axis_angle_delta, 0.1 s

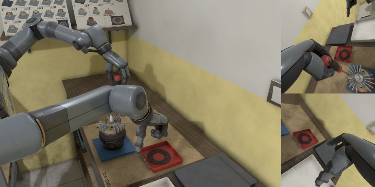R 516 -339 284, 0 1 -100, 94 35 0, 71, tips 17 -13 122, 29 105 124, 6 43 74, -13 40 66. L 548 18 350, 0 1 -100, -68 74 1, 24, tips 17 -27 123, 26 -71 125, 6 -65 123, -13 -41 58. Base. Camera 222 -862 738, 40 81 -43, 89 -45 -2

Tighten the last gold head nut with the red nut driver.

right position: 0.1 -0.1 -0.1; thumb: 0.0 0.0 0.0; index: 0.0 0.0 0.0; middle: 0.0 0.0 0.0; ring: 0.0 0.0 0.0
left position: 0.1 -0.2 0.0; rotation: -0.01 0.02 -1.00 24.5; gripper: 0.9; thumb: 0.1 -1.3 -0.3; index: -0.1 1.0 -0.2; middle: 0.0 0.3 -0.1; ring: 0.0 0.0 0.0
base: 0.0 0.0 0.0
